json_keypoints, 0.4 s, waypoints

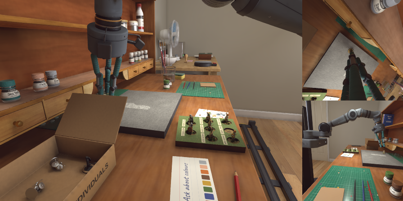R 783 -7 96, 27 -24 -93, 95 -10 30, 21. Base. Camera 489 464 245, 28 -90 -32, -96 -29 -2
{"arm": {"points": [750.3, 21.6, 207.4, 763.7, -4.7, 89.3, 802.4, -9.0, 101.7]}, "base": [0.0, 0.0, 0.000]}

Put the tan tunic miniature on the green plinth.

{"arm": {"points": [754.8, 18.1, 194.2, 769.8, -9.0, 76.7, 805.6, -13.3, 88.4]}, "base": [-0.1, -0.6, 0.000]}
